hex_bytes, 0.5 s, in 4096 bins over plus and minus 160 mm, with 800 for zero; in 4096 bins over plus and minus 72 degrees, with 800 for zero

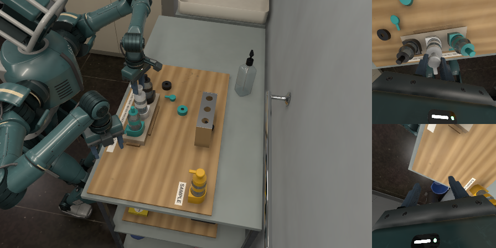R -219 798 540, 1 100 0, 87 -1 49, 70. L -155 811 832, -1 100 0, -52 0 -86, 29. Base. Camera 1004, 3 78 63, 100 -3 0

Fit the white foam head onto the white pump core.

8008008008008008005D08047FE875800800800FFF800800800
